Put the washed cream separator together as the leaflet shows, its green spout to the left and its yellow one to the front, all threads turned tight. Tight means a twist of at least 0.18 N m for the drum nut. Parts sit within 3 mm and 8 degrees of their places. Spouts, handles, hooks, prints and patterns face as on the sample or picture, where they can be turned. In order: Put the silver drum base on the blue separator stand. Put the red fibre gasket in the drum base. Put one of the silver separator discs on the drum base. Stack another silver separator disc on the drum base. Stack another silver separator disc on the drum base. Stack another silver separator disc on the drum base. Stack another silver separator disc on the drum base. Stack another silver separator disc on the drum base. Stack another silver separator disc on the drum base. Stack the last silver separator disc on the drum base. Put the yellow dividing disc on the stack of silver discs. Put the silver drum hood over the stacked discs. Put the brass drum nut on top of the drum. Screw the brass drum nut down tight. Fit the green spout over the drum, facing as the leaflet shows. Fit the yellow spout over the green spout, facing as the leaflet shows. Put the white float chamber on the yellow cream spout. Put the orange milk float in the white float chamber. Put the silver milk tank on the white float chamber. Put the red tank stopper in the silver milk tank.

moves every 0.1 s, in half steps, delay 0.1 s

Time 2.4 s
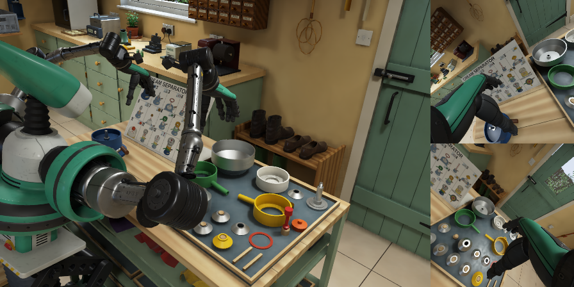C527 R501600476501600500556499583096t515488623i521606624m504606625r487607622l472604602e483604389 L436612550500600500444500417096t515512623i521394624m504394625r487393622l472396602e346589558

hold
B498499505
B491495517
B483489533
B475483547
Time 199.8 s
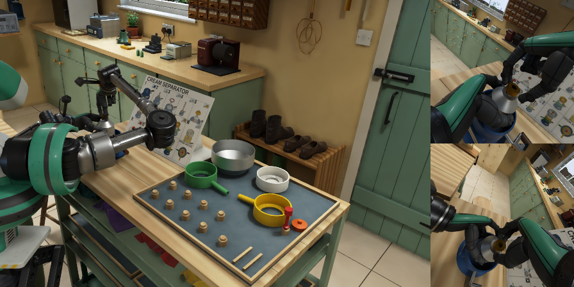C527 R394644585501600499438501579032t515522625i524568625m506569626r490542558l478541553e459623507 L391658584588545512513500401062t515491624i524414625m507413625r489457556l478458551e286672513

R500498500500386504500t500502500l500499503
R500498500500382502500r500500504l500500503e442504558
R500498500500380500500r500500502l500500502
R502498502500384500500r500500502
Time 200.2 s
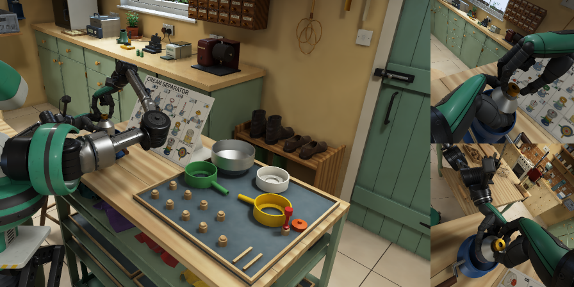C527 R394644585500600500401500516031t515524624i524569625m506570626r490541564l478540557e452625515 L392658584588545512513500401062t515491624i524414625m507413625r489457556l478458551e286672514

R500498500500420500500m500499500l501500501
R500498498500466500500l501500501
hold
R502500500
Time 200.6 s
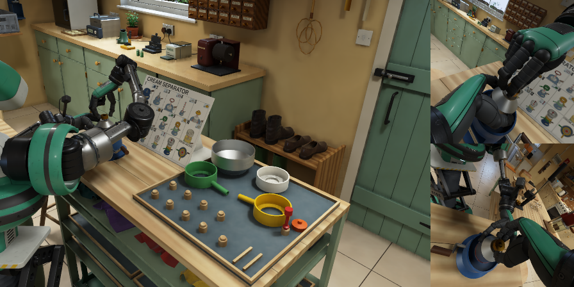C527 R394644585499600500409499459030t515524625i524569625m506569626r490541566l479540559e438623525 L391658584588545512513500401062t515491624i524414625m507413625r489457556l478458551e286672514

hold
hold
hold
hold
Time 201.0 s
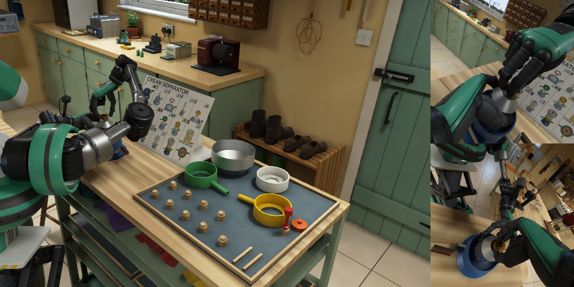C527 R394644585500600500409500459030t515524625i524569625m506569626r490541566l479539559e438623525 L391658584588545512513500401062t515491624i524414625m507413625r489457556l478458551e286672514

hold
R496504500t500505500i500496501m500495500
R490506502
R492504502t500502500i499500500m500499500
R496502500500508500500t501512497i499497498m500496498r500500499l500500499e510496494
R498502500500548500500t501521494i499493497m500492496r500500497l500500497e547504471
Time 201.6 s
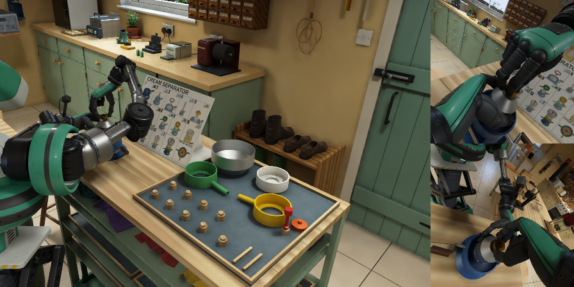C527 R393644585500600500408500460026t516525625i524566626m506566626r490541566l479539559e439623525 L391658584588545512513500401062t515491624i524414625m507413625r489457556l478458551e286672514

R500500500500592500500t501522493i499492497 Lt500475497i499512500
R502498500500616500500t503524492i499492497m500492496r500500497l501501498
R502498500502620500500i498491497m499491496r500500497l501501498e576498430
R500498500502616500500t504526491i498488497m499488496l501501498
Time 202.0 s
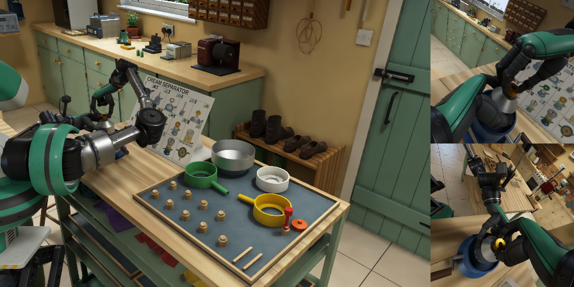C527 R393644585501600499401501515022t514528624i524565624m506565624r490541563l479540556e451625516 L392658584588545512513500401062t515491624i525414625m507413625r489457556l478458551e286672514

R500496500502614502500t504527491r500500497l500500498
R502496500500614502500t504526491l500500498
R502496502500614502500t504523492i498490497m500490496r500501497l500500498
R502496504500614500500t504518495i499492498m500492497l500501498e483472517
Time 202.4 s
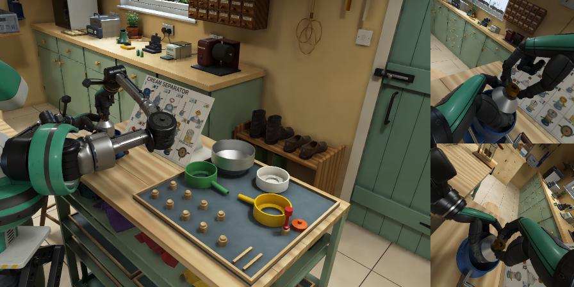C527 R394644585500600500455501589021t514529624i524565625m506564625r490541559l478541553e460622506 L391658584588545512513500401063t516491624i525414625m507413625r489457556l478458551e286672514

R504496504500618498500t503515496i499494499m500494498r500501498
R504496504500620498500t502513497r500501498l500501499
R502496504500618498500t501511497i499495499m500496498r500501499
R502496502500582498500t501505499i500498499m500498499
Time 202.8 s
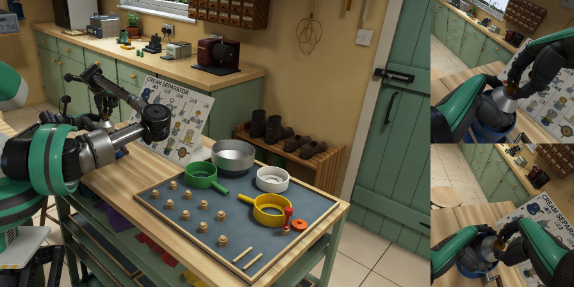C527 R394644586499600500538500592023t515527625i524565625m506564625r490542557l478542551e450617516 L391658585588545512513500401062t516491624i525414625m507413625r489457556l478458551e286672514

R502496502500530498500t501501500i500501500m500501500r500499501
R504498500498468498500t501500500i500502500m500502500e521500483
R502500498498416500500t501500499i500503500m500503500l500499501
R500500498498388500500t501500499i500504500m500503500
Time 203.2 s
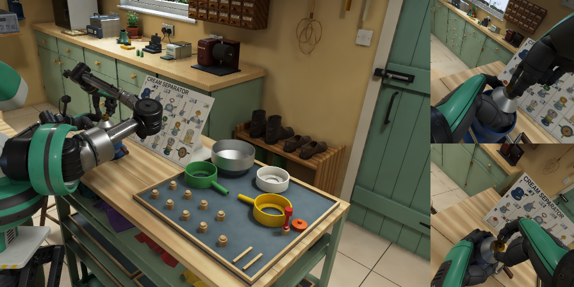C527 R394644586500600501551500586026t515524625i524566625m506565625r490541557l478542551e450616516 L391658585588545512513500401062t517491624i525414625m507413625r489457556l478458551e286672514

R498500498498382500500t500499499m500503500e550516448
R498500498498382500500i500501500
R498500498500384502500
R498502500500384502500r500500502l501500502
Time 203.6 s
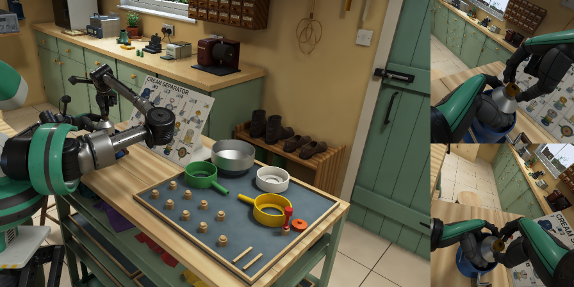C527 R394644585501600500471501596031t516524624i524569625m506569625r490541557l478541552e459620506 L391658584588545512513500401062t516491624i525414626m507413625r489457556l478458551e286672513

R498502502500386502500r500499504l501499504
R498502502498384502500m500501500l500499503
R498502500498382502500t499500500m501500500r500499507l500499506
R496500500500380502500t499504500i500496500m501496500r500500505e426496568
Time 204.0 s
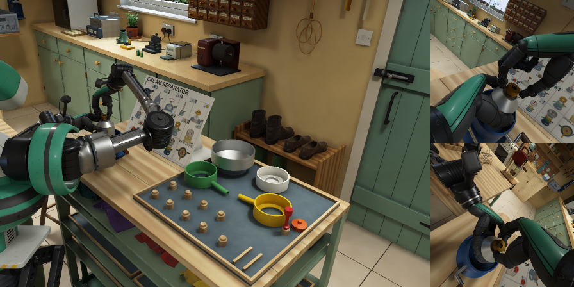C527 R393644585501600500409501541031t516523624i524569625m506569625r490540561l478540555e456624511 L392658584588545512513500401062t516491624i525414626m507413625r489457556l478458551e286672513

R496502500500382500500m500496500
R496500500500412500500t499500500i500501500m500501500
R496498500498458500500t500507498i499499499m500499499r500500499l501500499
R500498500498520500500t501517495i499494498m500494497r500500497l501500497
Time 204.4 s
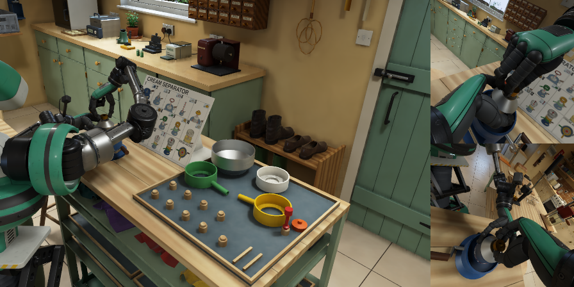C527 R392645585499600501408500461029t515523624i524567625m506567625r490540566l478539560e439623525 L391658585588545512513500401062t516491624i525414626m507413625r489457556l478458551e286672514

R502498500500578498500t502527492i499488497m499489496e567508456
R504498498500610498500t503526492i499489497m499491497r500500497l501500497
R502496498500618500500t504526492i498488497m499490497r500500497
R500496500500618502500i498486496m500489496r500500497l500500498e564492436
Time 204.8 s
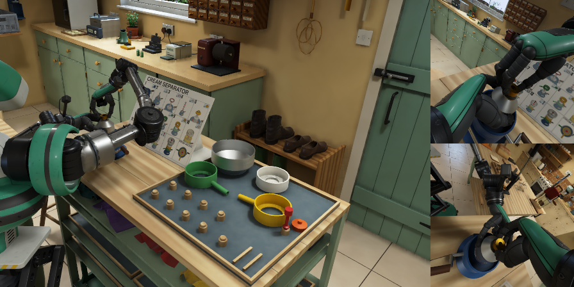C527 R393645585501600500400501506022t514528623i524565625m506564624r490540563l479539557e450624517 L391658584588545512513500401062t516491624i525414626m507413625r489457556l478458551e286672514

R502496500502616502500r500500497l500500498
R502496500502614500500t504524492i498487496m500490496r500500497l500500498
R502496500502612500500t504522493i498489497m500491497l500501498
R502496502502614500500t504518494i498491497m500493497r500501498l500501498e492478508
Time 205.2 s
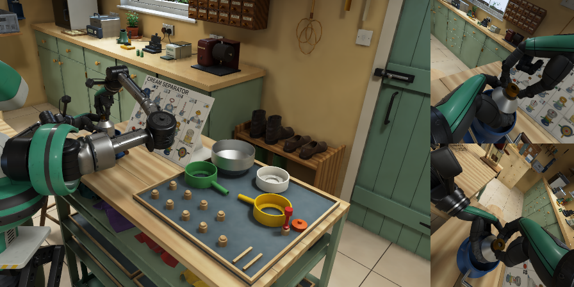C527 R394644585500600499439501579021t514528624i524565625m506564624r491540559l479540554e460622506 L392658584588545512513500401062t516491624i525414626m507413625r489457556l478458551e286672514

R504496502500618498500t504517495m500494498l500501498
R504496504500620498500t504515496i498492498
R504496504502622498500r499501499l500501499e436472560
R502494504502600498500m500495498
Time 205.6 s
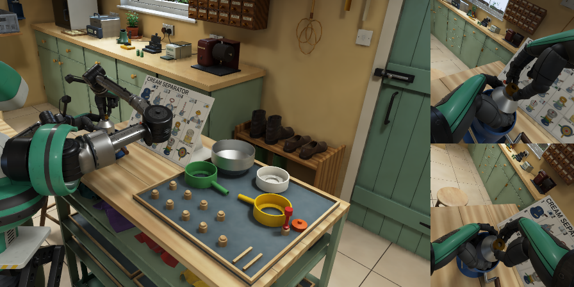C527 R394644585499600499530501595022t516527624i524565625m506563624r491541557l478541552e452617514 L391658584588545512513500401062t516491624i525414626m507413625r489457556l478458551e286672514

R502494502500552496500
R502496502500516498500t502517495r500502499
hold
hold
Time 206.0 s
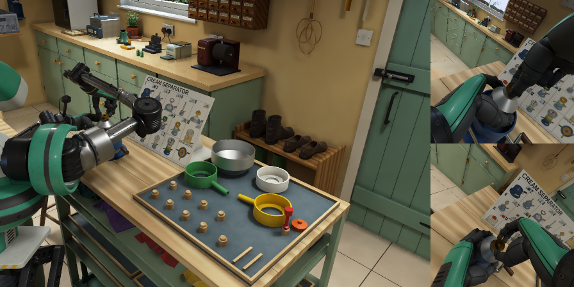C527 R394644585499600500560500580023t515527624i523565625m506563624r490542556l478542551e448615518 L391658585588545512513500401062t517491624i525414626m507413625r489457556l478458551e286672514

R502496502500500498500t502509498i499496499m500498499
R502496502500492498500t500501500i500499500m500499500r500499500
R500496502500452500500t500499500i500501500m500501500
R500496500498408500500t500499500i500502500m500502500e556514452
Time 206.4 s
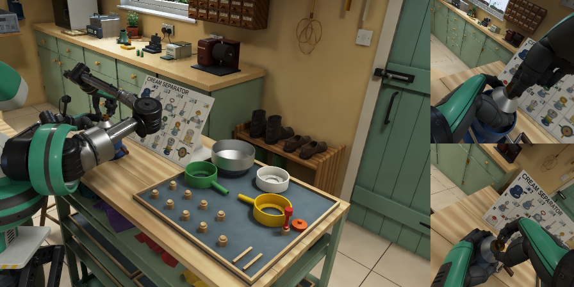C527 R394644586500600500559500581024t515526625i523565625m506563624r490543556l478542551e448615517 L391658585588545512513500401062t517491624i525414626m507413625r489457556l478458551e286672514

R500498498500386500500t500499500i500503500m500503500
R500500498500380500500
R498500498500382500500e531518465
R498500500500384502500
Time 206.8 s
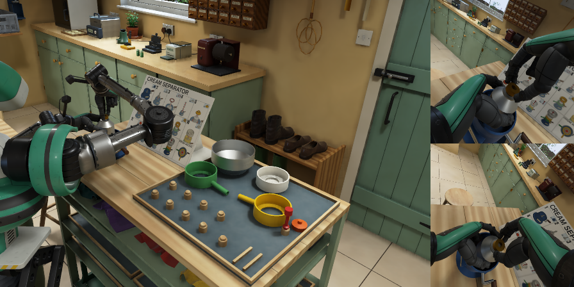C527 R394644585501600499487501599029t516524625i523568625m506567624r490542556l478542551e458619508 L391658584588545512513500401062t516491624i525414626m507413625r489457556l478458551e286672514

R498500500500386502500
R498502500500386502500
R496500502500386502500
R496502502500382502500t499504500i500499500m500500501r500498507l501498506e440504560
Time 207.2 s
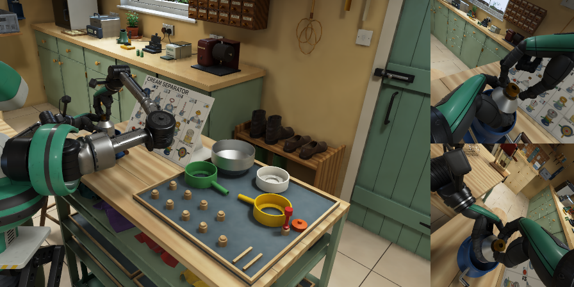C527 R393644585501600500417501556029t516524625i523568625m506567624r490542556l478542551e458623509 L391658584588545512513500401062t516491624i525414626m507413625r489457556l478458551e286672514

R498502500500380502500t500504499m500501501r500498510l501497508
R498500502500384500500t500513497i500496499m500497499r500499507l500498506
R496502500500420500500t501522494i499491498m500492497r500501500l500501500
R496500500500470500500t501528490i499488496m499488495r500500497l501500497
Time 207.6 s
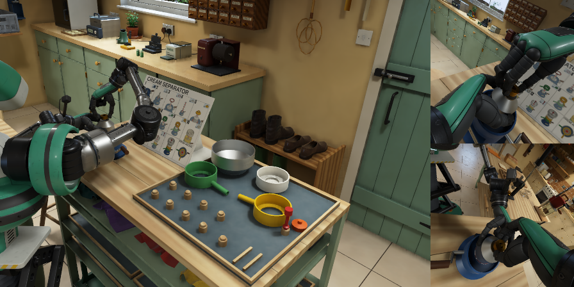C527 R393645585500600500404500473026t517526624i523567625m506567625r490540565l479539558e442623522 L391658585588545512514500401062t516491624i525414626m507413625r489457556l478458551e286672514

R500500500500534498500m499490496r500500497l501501497e531500481
R500500500500586496500t501528490i499489497m499489496r500500497l501501498
R500498500500612498500r500500497l500500498
R502498502500618500500t501527490l500500498e578498428
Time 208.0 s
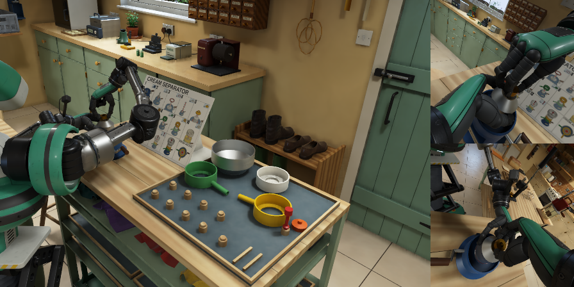C527 R393645585501600500400501500021t517529624i524564625m506565624r490540561l479540555e451624516 L391658584588545512513500401062t516491624i525414626m507413625r489457556l478458551e286672514

R502498502502618500500t500524491i498490497m500489496r500501497l500500498
R502498502502616500500t500521493i498492498m500491497l500501498
R502498502502614502500t500518494i498493498m500492497
R504496502500612502500t500517495i499494498r499501499l500501499
